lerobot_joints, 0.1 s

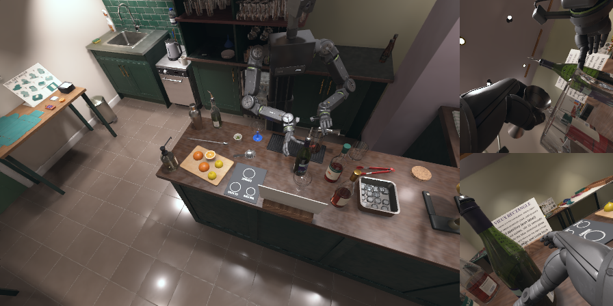R joints 40 16 -58 84 -28 -59 152, 668 -37 157, 78 53 -34, 57 -82 2, 81, tips 13 -22 96, 18 101 97, 4 102 98, -10 103 95, -24 99 77. L joints 20 37 -45 109 -56 -36 69, 587 137 188, 89 6 -44, -43 40 -81, 4, tips 12 -29 103, 20 -48 105, 5 -43 103, -9 -36 47, -18 -36 43. Torso joints 925. Base. Camera 1430 -316 1141, -61 -8 -79, 0 99 -10
{"right_j1.pos": 39.8, "right_j2.pos": 16.2, "right_j3.pos": -58.3, "right_j4.pos": 84.4, "right_j5.pos": -28.5, "right_j6.pos": -58.9, "right_j7.pos": 152.3, "right_grip.pos": 100, "right_thumb_x.pos": 12.6, "right_thumb_y.pos": -22.5, "right_thumb_z.pos": 95.8, "right_index_x.pos": 17.9, "right_index_y.pos": 101.1, "right_index_z.pos": 96.6, "right_middle_x.pos": 3.7, "right_middle_y.pos": 101.9, "right_middle_z.pos": 97.6, "right_ring_x.pos": -10.0, "right_ring_y.pos": 102.7, "right_ring_z.pos": 94.8, "right_little_x.pos": -23.7, "right_little_y.pos": 98.8, "right_little_z.pos": 77.1, "left_j1.pos": 19.9, "left_j2.pos": 37.3, "left_j3.pos": -45.5, "left_j4.pos": 109.4, "left_j5.pos": -56.1, "left_j6.pos": -36.4, "left_j7.pos": 69.0, "left_grip.pos": 5, "left_thumb_x.pos": 12.4, "left_thumb_y.pos": -28.9, "left_thumb_z.pos": 103.3, "left_index_x.pos": 20.4, "left_index_y.pos": -48.0, "left_index_z.pos": 105.4, "left_middle_x.pos": 5.5, "left_middle_y.pos": -42.7, "left_middle_z.pos": 103.4, "left_ring_x.pos": -8.7, "left_ring_y.pos": -36.2, "left_ring_z.pos": 46.7, "left_little_x.pos": -18.4, "left_little_y.pos": -35.5, "left_little_z.pos": 42.7, "t1.pos": 924.6, "forward.pos": 0.0, "left.pos": 0.0, "turn_left.pos": 0.0}

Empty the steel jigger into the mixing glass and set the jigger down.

{"right_j1.pos": 39.8, "right_j2.pos": 16.2, "right_j3.pos": -58.3, "right_j4.pos": 84.4, "right_j5.pos": -28.5, "right_j6.pos": -58.9, "right_j7.pos": 152.3, "right_grip.pos": 100, "right_thumb_x.pos": 13.1, "right_thumb_y.pos": -23.0, "right_thumb_z.pos": 95.8, "right_index_x.pos": 18.0, "right_index_y.pos": 101.7, "right_index_z.pos": 96.4, "right_middle_x.pos": 3.6, "right_middle_y.pos": 102.2, "right_middle_z.pos": 97.1, "right_ring_x.pos": -10.1, "right_ring_y.pos": 102.6, "right_ring_z.pos": 94.9, "right_little_x.pos": -23.5, "right_little_y.pos": 98.8, "right_little_z.pos": 77.2, "left_j1.pos": 20.0, "left_j2.pos": 37.4, "left_j3.pos": -45.6, "left_j4.pos": 109.4, "left_j5.pos": -55.8, "left_j6.pos": -36.4, "left_j7.pos": 68.9, "left_grip.pos": 0, "left_thumb_x.pos": 14.1, "left_thumb_y.pos": -38.4, "left_thumb_z.pos": 100.6, "left_index_x.pos": 18.3, "left_index_y.pos": -40.4, "left_index_z.pos": 102.7, "left_middle_x.pos": 5.2, "left_middle_y.pos": -40.6, "left_middle_z.pos": 102.4, "left_ring_x.pos": -8.8, "left_ring_y.pos": -36.3, "left_ring_z.pos": 46.4, "left_little_x.pos": -17.9, "left_little_y.pos": -35.1, "left_little_z.pos": 42.6, "t1.pos": 924.7, "forward.pos": 0.0, "left.pos": 0.1, "turn_left.pos": 0.0}
